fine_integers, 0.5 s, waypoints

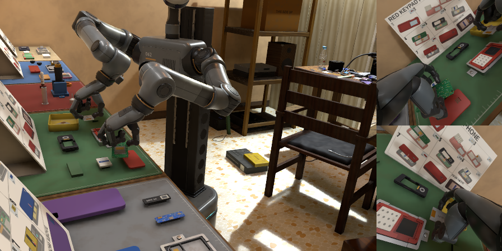R 582 47 49, 1 -1 -100, 79 -62 1, 16, tips 17 24 108, 26 68 109, 6 44 67, -13 41 60. L 676 294 46, -8 -8 -99, -77 64 1, 21, tips 17 -20 107, 26 -71 109, 6 -44 66, -13 -42 59. Base. Camera 1321 948 450, -79 -52 -34, -56 82 6
58223,4662,4938,28133,13657,-2,1553,1716,2383,10752,2586,6782,10919,560,4391,6658,-1335,4134,5966,67610,29447,4560,12860,-27501,598,2097,1653,-2034,10750,2621,-7147,10899,560,-4414,6592,-1340,-4181,5929,0,0,0

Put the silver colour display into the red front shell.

57664,10891,2775,28248,13556,145,1211,1798,2564,10723,2583,6433,10774,560,4389,6724,-1322,4090,5992,67606,29460,4561,12856,-27497,611,641,1720,-2317,10689,2633,-6867,10790,560,-4413,6663,-1330,-4185,5920,-5,2,-2
